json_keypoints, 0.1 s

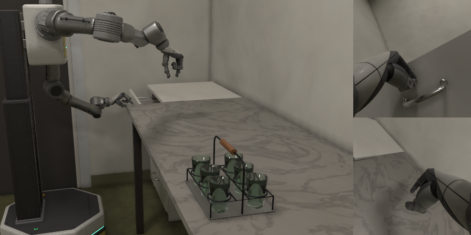R 618 -264 1022, 0 0 -100, 96 29 0, 17, tips 15 27 134, 16 74 136, 7 47 80, -11 43 71. L 518 419 720, 83 -17 -53, -54 -2 -84, 0, tips 17 -42 133, 19 -55 135, 7 -47 73, -11 -45 65. Base. Camera 145 -2074 1319, 25 93 -26, 96 -26 0
{"right": {"points": [618.3, -263.6, 1142.3, 600.5, -269.1, 1022.3, 636.1, -258.2, 1022.3], "thumb": [14.7, 27.2, 134.2], "index": [16.5, 73.9, 135.5], "middle": [7.1, 47.3, 79.6], "ring": [-10.7, 43.1, 71.4]}, "left": {"points": [418.0, 439.7, 783.4, 512.6, 419.2, 711.7, 523.3, 419.6, 728.6], "thumb": [17.2, -42.1, 133.3], "index": [19.1, -54.7, 134.6], "middle": [7.0, -47.0, 73.1], "ring": [-11.2, -44.6, 65.1]}, "base": [0.0, 0.0, 0.000]}

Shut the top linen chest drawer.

{"right": {"points": [618.3, -263.7, 1142.4, 600.3, -269.2, 1022.4, 636.2, -258.3, 1022.3], "thumb": [14.9, 27.1, 134.1], "index": [16.8, 73.9, 135.8], "middle": [7.1, 47.4, 79.8], "ring": [-10.6, 43.3, 70.9]}, "left": {"points": [443.1, 438.9, 782.8, 537.6, 418.9, 710.9, 548.4, 419.3, 727.8], "thumb": [18.3, -46.0, 132.1], "index": [19.1, -56.8, 134.6], "middle": [7.0, -47.1, 73.6], "ring": [-11.2, -44.6, 65.0]}}
